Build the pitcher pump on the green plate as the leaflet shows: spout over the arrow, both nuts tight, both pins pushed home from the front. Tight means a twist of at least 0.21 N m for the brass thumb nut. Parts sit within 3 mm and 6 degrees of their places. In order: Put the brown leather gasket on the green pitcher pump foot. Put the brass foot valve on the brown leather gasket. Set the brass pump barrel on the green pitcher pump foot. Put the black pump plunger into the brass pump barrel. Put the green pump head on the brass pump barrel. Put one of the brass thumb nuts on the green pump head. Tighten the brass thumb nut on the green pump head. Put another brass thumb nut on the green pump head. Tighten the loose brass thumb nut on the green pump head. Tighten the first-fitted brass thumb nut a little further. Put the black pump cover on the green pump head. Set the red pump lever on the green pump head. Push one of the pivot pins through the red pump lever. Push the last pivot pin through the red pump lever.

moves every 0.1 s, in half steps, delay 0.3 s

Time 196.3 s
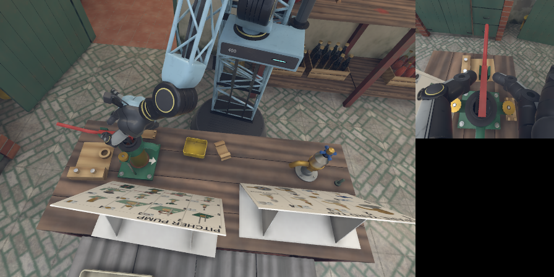C560 R432633338420560505504497600030t500472676i530619662m500526678r470624657e526503400

R496518549502468501500i500507494
R498522546500470500500
R496526549500474500500i500508493e486490524
R495530547499476502500i500503497e476496522
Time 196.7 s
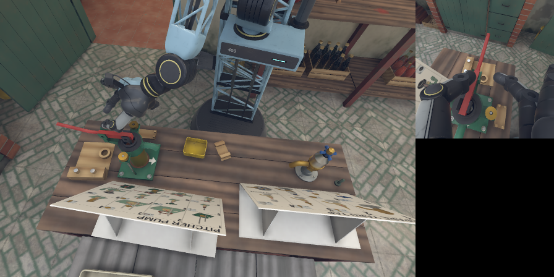C560 R432631346421559486481497598032t500471676i530618663m500527678r470624657e528497410

R497532543499474502500e466498526
R494532544499474502500
R487532540498474499500
R484532534498472499500
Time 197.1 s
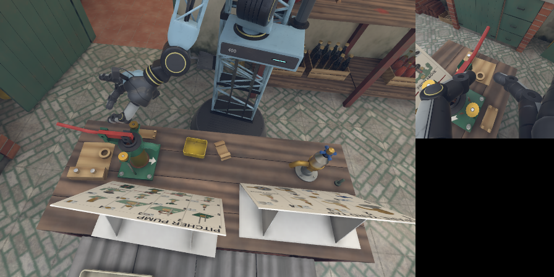C560 R431637355424559473464497593032t500471676i530625657m500527678r470624657e524495415

R482532533498470499500
R475530528499470502500
R464530516499468502500
R454530504497466501500
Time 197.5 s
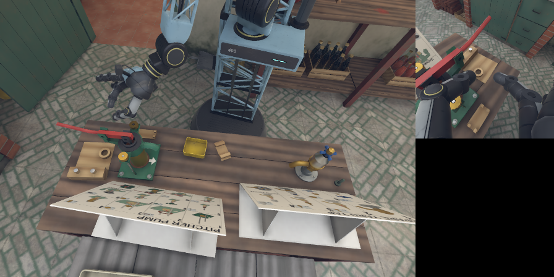C560 R429643362430558459447497585032t500471676i530625657m500527678r470624657e512497421

R445530500498464499500
R435528491498464499500
R427528481497462501500
R424528477497462501500
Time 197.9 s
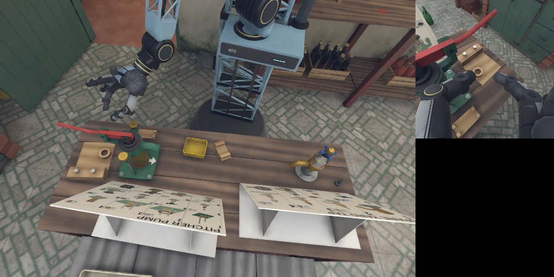C560 R421649364441558444430497571032t500471676i530625657m500527678r470624657e496502428

R426526478497462501500
R428522479497464501500
R428522479497466501500
R428522479497466501500e428562534
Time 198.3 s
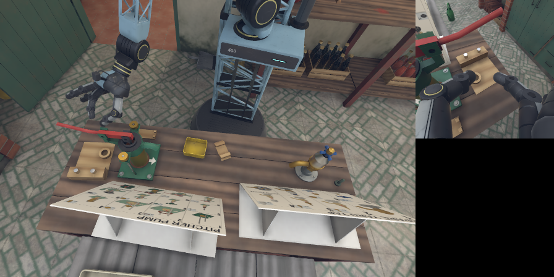C560 R407655359457557430414497551032t500471676i530625657m500527678r470624657e478511438

R431522478497468501500e440562505
R433522479498468499500e452562475
R433524472498464499500e456572452
R431528469497460501500e452586452
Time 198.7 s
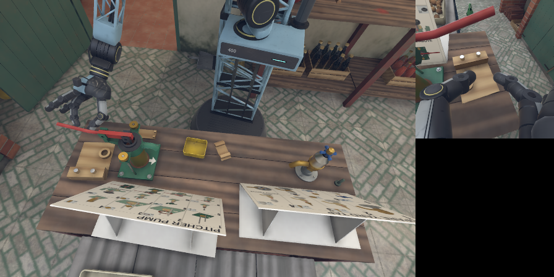C560 R394660355474556422405497530032t500471676i530625657m500527678r470624657e464523444

R435530460497458501500
R451528450497454501500
R475526437498452499500
R508522419498450499500
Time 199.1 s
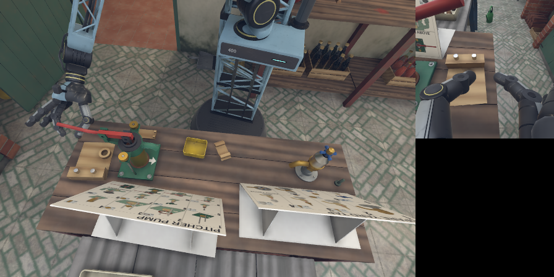C560 R381665348496555417400498503032t500471676i530625657m500527678r470624657e454540435

R529518412498450499500
R540512413497454501500
R537512427497462501500
R528508447498474499500e494558471
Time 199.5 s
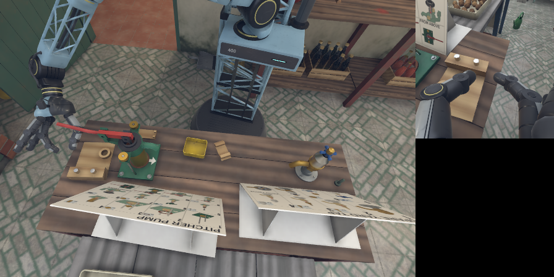C560 R381670333526554420405499468032t500471676i530625657m500527678r470624657e448561424

R518504467498482499500
R508500484
hold
hold
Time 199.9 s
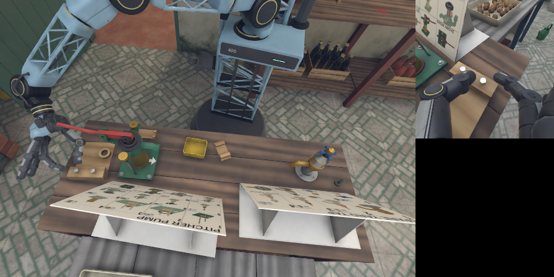C560 R387671322542554427414499449032t500471676i530625657m500527678r470624657e447574416

hold
R500502500t500501500m500499500
R502512501
R502522501499500497500
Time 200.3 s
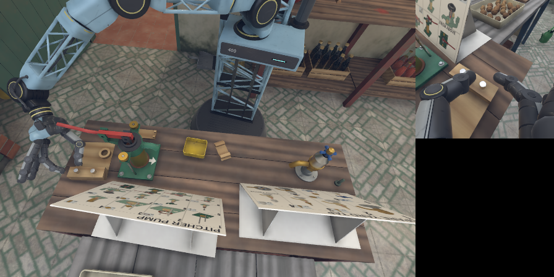C560 R388672321543554427415498448032t500471676i530625657m500527678r470624657e446574416

R502534501
R502540501
R502534501
R500522500
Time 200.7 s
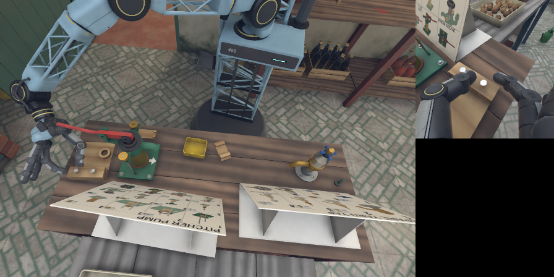C560 R388675321544553427415499448031t500472676i530625657m500526678r470624657e446578415

R500510500
hold
hold
Rt500502500m500498500
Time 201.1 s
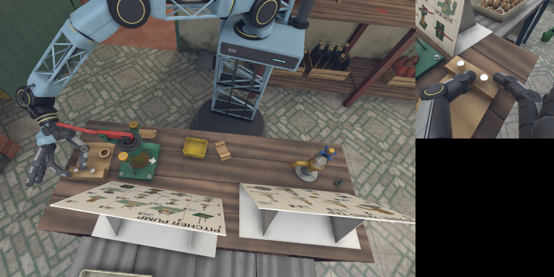C560 R388681321544553427415499448030t500472676i530625657m500526678r470624657e445582415

Rt500505500m500495500
Rt500505500m500495500
Rt500505500m500495500
Rt500505500m500495500
Rt500505500m500495500
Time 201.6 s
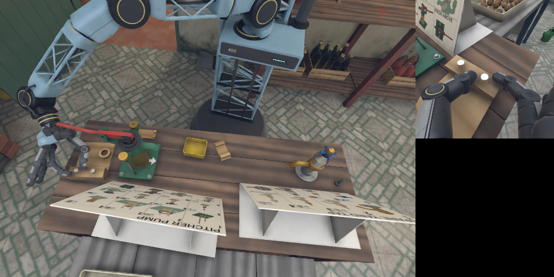C560 R388681321544553427415499448023t500475676i530625657m500522678r470624657e445582415

Rt500505500m500495500
Rt500505500m500495500
Rt500503499i500499501m500495498
Rt500509496i500494505m500485493r500496503
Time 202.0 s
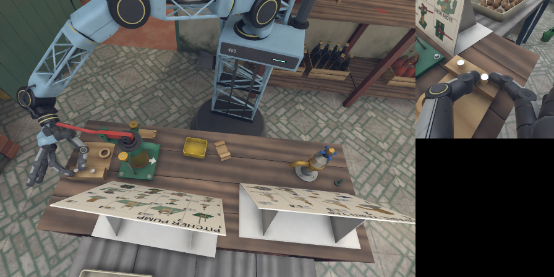C560 R388681321544553427415499448013t500480676i530625657m500517678r470624657e445582415

Rt500514493i500493506m500477489r500493506
Rt500509496i500492506m500486494r500492506
Ri500492506r500492506
Ri500492506r500492506
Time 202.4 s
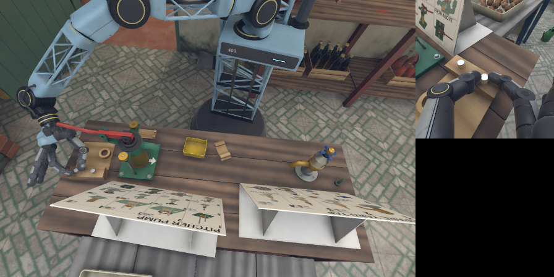C560 R388681321544553427415499448010t500482676i530621660m500515678r470621660e445582415

Ri500492505r500492505
Ri500492505r500492505
Ri500492505r500492505
Ri500492505r500493504
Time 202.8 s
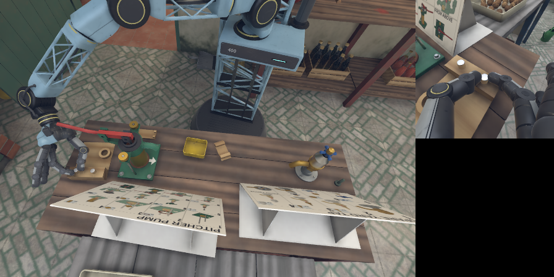C560 R388681321544553427415499448010t500482675i530611667m500515678r470611667e445582415

R500490500i500492505r500493504
R500474500i500492504r500493504
R500460500
R502456501r500494503
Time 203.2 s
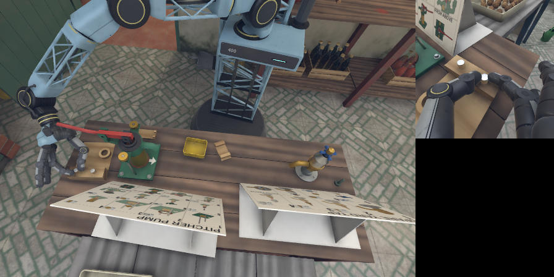C560 R388681321544553427415499448010t500482675i530601673m500515678r470602672e445581415

R502466501i500498501
hold
R500494500
hold
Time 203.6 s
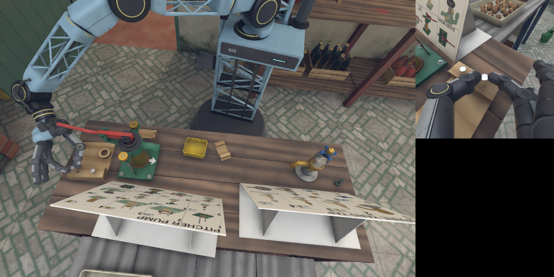C560 R388673322544553427414499448010t500482675i530596676m500515678r470595676e447575415

hold
R500500500
R497500501
R493498510
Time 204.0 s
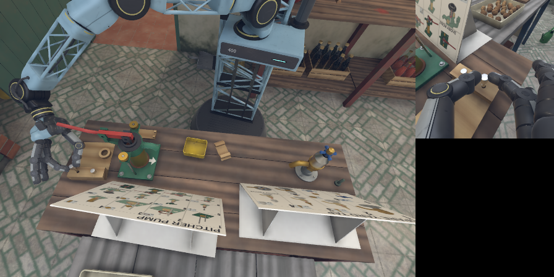C560 R388672321544553427415499448010t500482675i530595676m500515678r470594676e447575415

R486496524e489504519
R474496545
R463494564
R452492581
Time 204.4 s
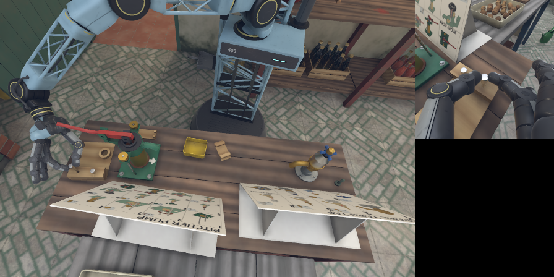C560 R387672323544553427415499448010t500482675i530595676m500515678r470594676e446575417

R447490592
R441492600
R441492600t500509497m500485494
R450490596502496501500e475532552
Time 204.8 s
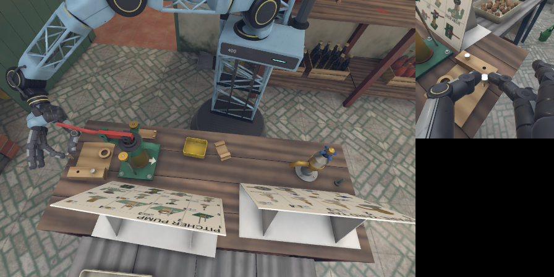C560 R378671338543553427414499448010t500482675i530595676m500515678r470594676e442577424

R462488588505490504500t500511496m500482492
R489482574511478510500t500509497i500499500m500485494
R518482560516468517500
R549476541524454525500t500511495m500482492
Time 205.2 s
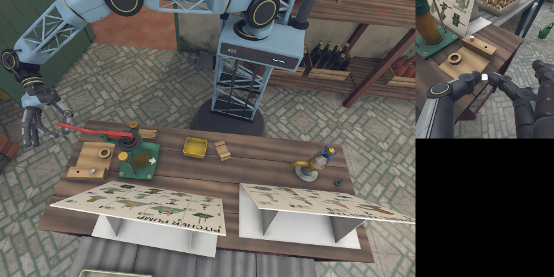C560 R367669358545554429416499446010t500482675i530595676m500515678r470594676e438582434

R571472532527446531500t500513494i500501500m500479490
R582470524525442536500t500515493m500476488e561378434
R584470523521442539500t500518492m500471485e574366438
R584472525517442539500t500518492m500470485e588372431
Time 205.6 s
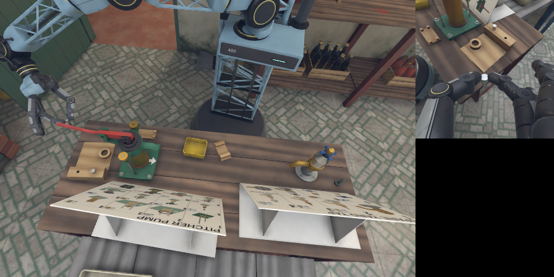C560 R375665369552570451434496425009t500482675i530594676m500515678r470594676e442571428

R581474521512444539500e597380431
R581476521508444539500e605384437
R579474525503444539500e614388444
R582474524499444539500e624394444
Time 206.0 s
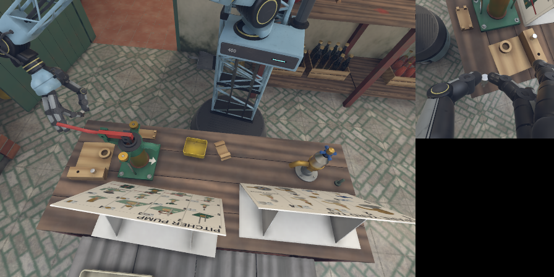C560 R391661374544587477469491405009t500483675i530595677m500515677r470594676e459545416

R585476525492442540500e630400456
R587476526485440540500e628402477
R582472524482440538500e607404518
R572470512476440535500
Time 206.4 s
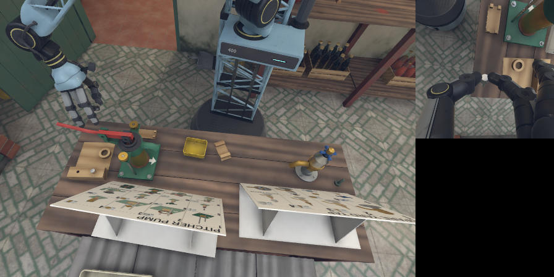C560 R406656379525596488510485402009t500483675i530595677m500515677r470594676e482524407

R556468494472440531500
R543464476469438527500
R527458453465438523500
R515456441461436517500
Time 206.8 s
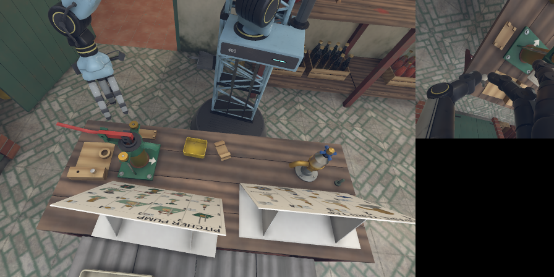C560 R420651382507597478553478418009t500483675i530595677m500515677r470594676e499506416

R505458434459438511500
R502464432459440507500
R503482439465448503500e444524529
R500500449471458501500
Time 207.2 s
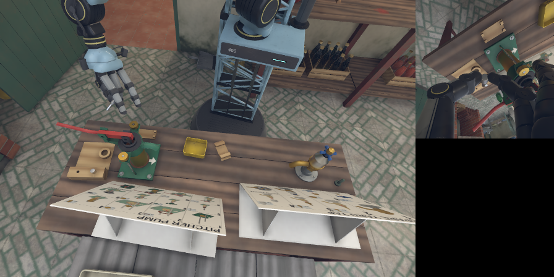C560 R424642371509590457585471456009t500483675i530595677m500515677r470594676e498501428

R499516460479472499500
R499524469487486498500
R500522478494494499500t500516493i500499500m500472486
R499512484t500514494m500475488
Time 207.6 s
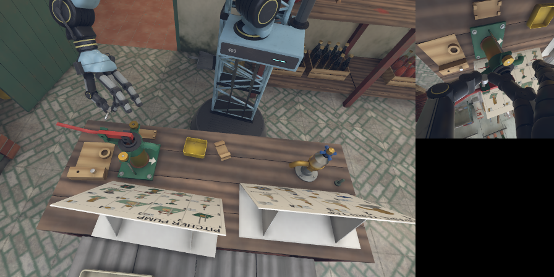C560 R425641360522581445594467489009t500483675i530595677m500515677r470594676e488506432

R499506493t500509497i500498501m500483493r500498501
Rt500507498i500499500m500486495
R500500500m500486494r500499500
Ri500501499r500501500
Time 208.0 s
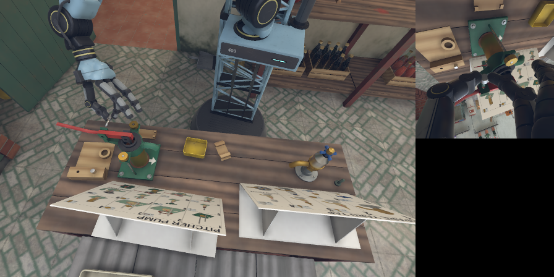C560 R424644356524579444594467493009t500483675i530594677m500515678r470594676e484509430

hold
R501500498
R503500495
R503500493500498500500
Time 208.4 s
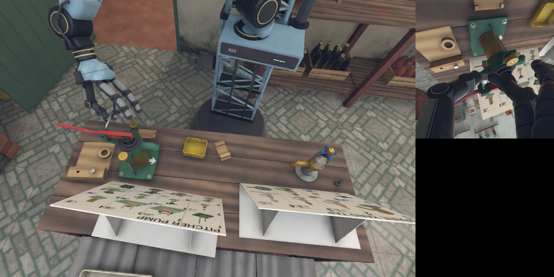C560 R424644356524579444594466493010t500482676i530594676m500515678r470594677e484509430

R501500494
R500500496
R499500493
R499500488
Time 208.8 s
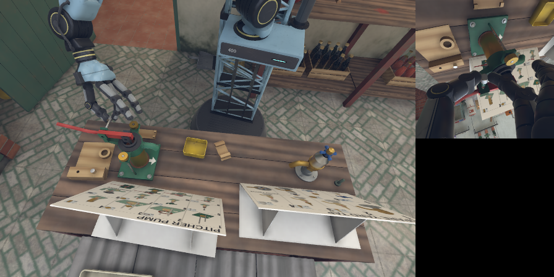C560 R425644355524579444594467493010t500482676i530594676m500515678r470594677e484509429

R499500484
R500500482
R499498479
R497498479
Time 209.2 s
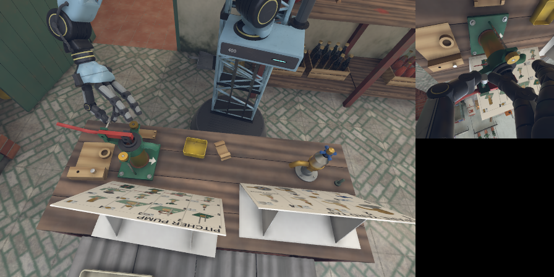C560 R424644353524579444594466493010t500482676i530594676m500515678r470594677e484510428

R498500477
R499502479
R498500481
R498498486
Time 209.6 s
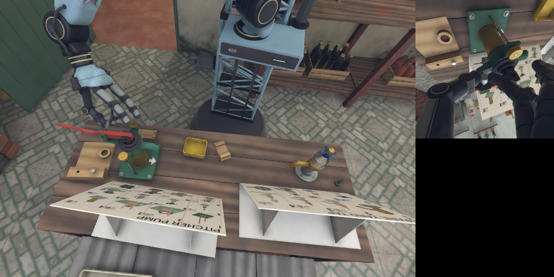C560 R424644349524579444594466493010t500482676i530594676m500515678r470594677e484511426

R499498488
hold
Rt500509496m500485493
Rt500511496i500501500m500482492
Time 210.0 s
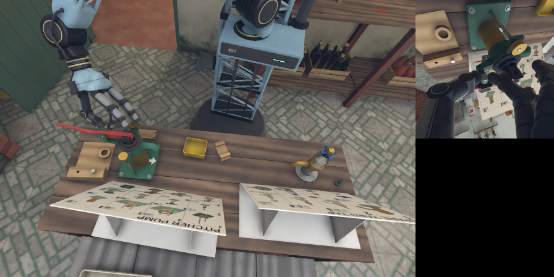C560 R424644346524579444594466493010t500482676i530594676m500515678r470594677e483512425

Rt500513494m500479490
Rt500515494m500476489
Rt500513495m500479491
Rt500505498m500492497
Rt500499500m500501500
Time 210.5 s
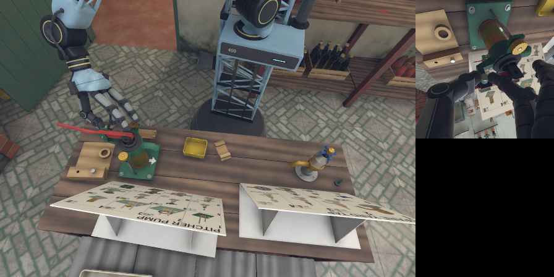C560 R424644346524579444594466493009t500482675i530595676m500515677r470594677e483512425

hold
Rt500499500
Rt500499500m500500499
Rt500497500m500502500
Rt500493500i500508496m500507500r500509496
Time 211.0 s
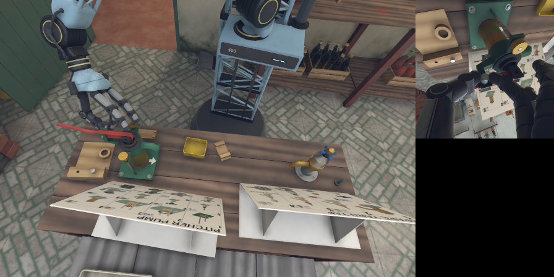C560 R424644345524579444594466493013t500481675i530595676m500517678r470594677e483512424

Rt500492500i500517491m500507500r500517491
R500500500t500495500i500520489m500505500r500517490
Ri500516489r500514490
Ri500512491r500513490
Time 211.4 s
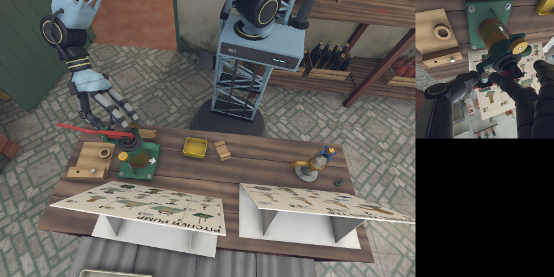C560 R424644345524579444594466493024t500475675i530603672m500522678r470603673e483512424

R501500503i500509492r500512491
R502500514
R504500529500502500500i500502498
R503498539i500503497r500501499
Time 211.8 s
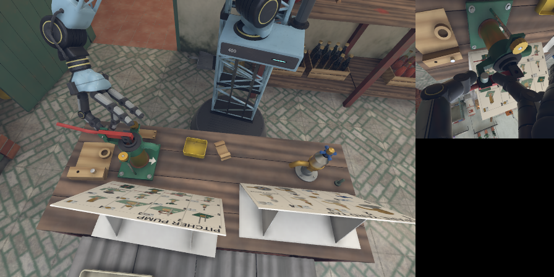C560 R424644345524579444594466493028t500473675i530622659m500524678r470620661e483512424

R503498539500502500500i500503497
R503500526500502500500i500503497
Ri500503497
R502500501i500503497
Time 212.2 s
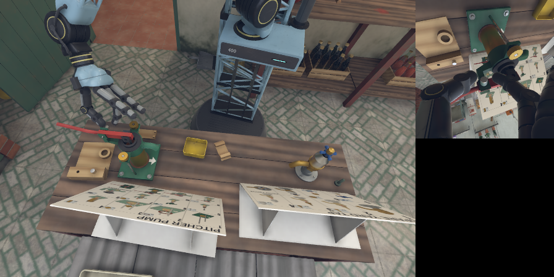C560 R424644352523579443594467492028t500473675i530619662m500524678r470624658e484510428

Ri500503497
Ri500503497
R501498503
R500498509i500505496
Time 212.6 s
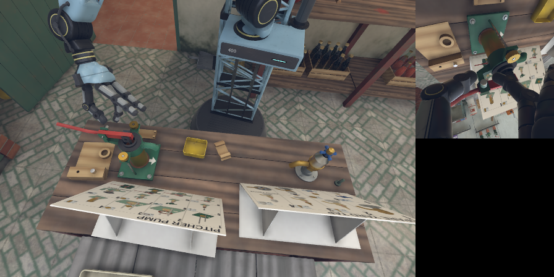C560 R425644353523579443594467492028t500473675i530617664m500524678r470624657e485510428

R497488516t500498500i500506495m500502500e501494516
R491472523i500505496
R482450523i500505496
R473428520i500505496
R464408514i500505496
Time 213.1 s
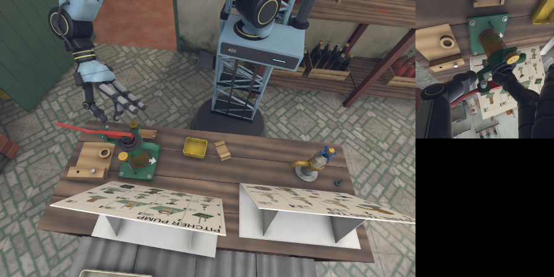C560 R424643355523579443594467492029t500473675i530619662m500525678r470624657e485508431

R458396509
R456392503
R456396499500504500500i500502498e514486513
R458412495503512499500e515486510
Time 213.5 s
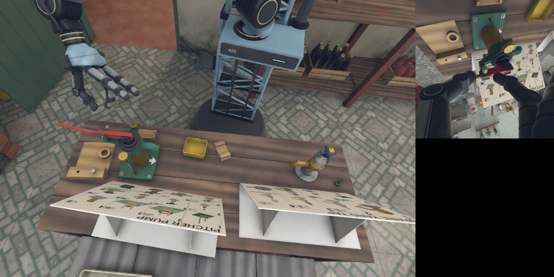C560 R418627359523579443594467491031t500472675i530624658m500526678r470624657e490504434

R463436484506524501500
R468466469512538503500
R473498454516554503500
R477518447519564502500
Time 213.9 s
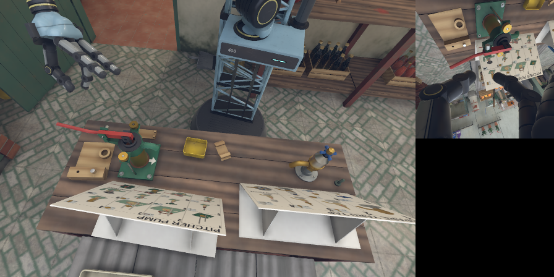C560 R410608359520580443593467486031t500471675i530623659m500526678r470624657e494501435

R479528446519564502500
R481532447518562500500
R480532448516562499500
R480532448517560497500e526528417
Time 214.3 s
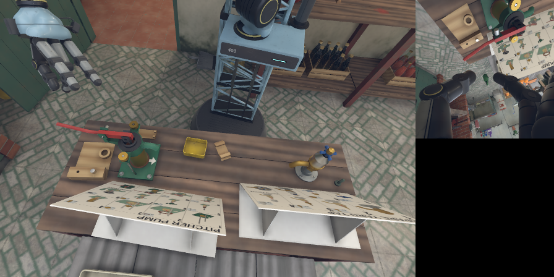C560 R404608350499586449581471450031t500471675i530623659m500526678r470624657e501500426

R481532447518560495500e524538409
R481532447517560493500
R481534447515560492500
R487540449514562489500
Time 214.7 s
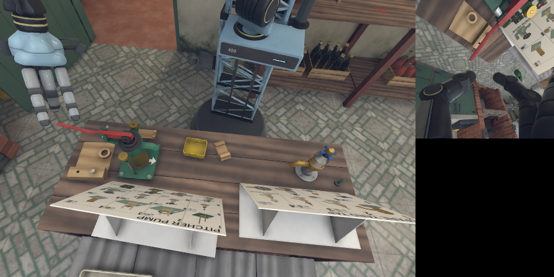C560 R399614340483591463553477418031t500471675i530623659m500526678r470624657e506505410

R492546452515566487500
R504552455512570484500e500586407
R515560459510572480500e493584421
R522564468506574478500e495588427
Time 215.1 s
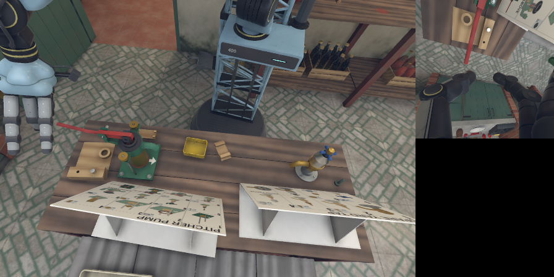C560 R396621331479596481512483402031t500471675i530623659m500526678r470624657e509519389

R527570471503574479500e507598421
R529576472501566480500e507592435
R526582477499554484500
R517592488499538488500
